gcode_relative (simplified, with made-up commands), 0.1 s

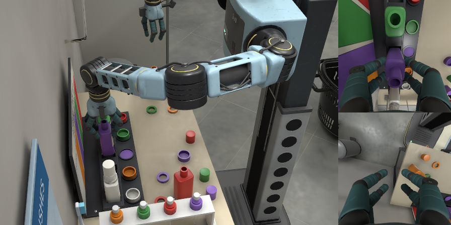R 336 -294 1000, 0 0 -100, -32 95 0, 28, tips 19 -22 131, 19 22 131, -19 22 131, -19 -22 131. L 536 145 933, 0 0 -100, -100 -6 0, 32, tips 19 25 130, 19 -23 130, -19 -23 130, -19 24 130. Base. Camera 460 1059 1789, -10 -75 -66, -99 13 0

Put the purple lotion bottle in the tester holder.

T2 G91 G1 X0.0 Y0.0 Z0.0 A0.0 B0.0 C0.0 S16.4
